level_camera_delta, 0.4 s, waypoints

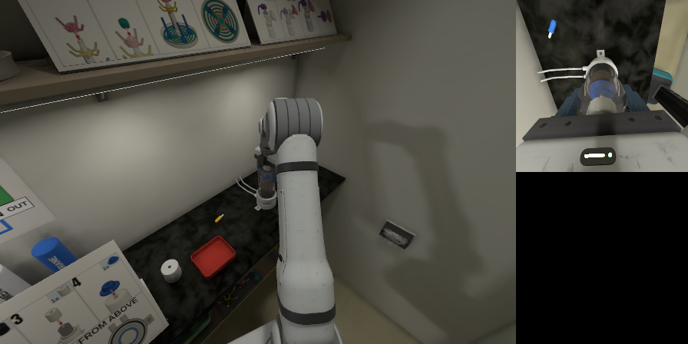R 40 562 700, -1 100 0, 72 0 -70, 77. Base. Camera 726, 0 61 79, 100 0 0

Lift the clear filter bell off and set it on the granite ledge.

R504369507499549500490 B500500500
